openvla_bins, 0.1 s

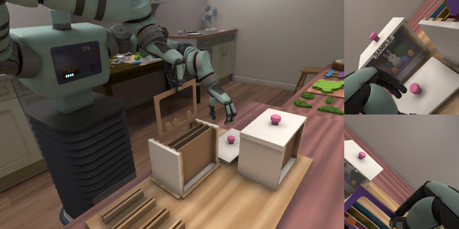R 11 -65 512, 14 90 40, 65 22 -72, 0, tips 13 32 105, 14 44 106, 5 37 59. L 163 15 708, 7 90 43, -72 -25 64, 38, tips 13 -14 104, 18 -64 105, 4 -65 105. Base. Camera 1207, -7 -90 -43

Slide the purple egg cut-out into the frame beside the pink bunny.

128 129 128 128 128 128 0 128 128 128 128 128 128 128 128 128 128 128 128 128 128 128 120 128 128 128 128 128 128 128 128 128 128 128 128
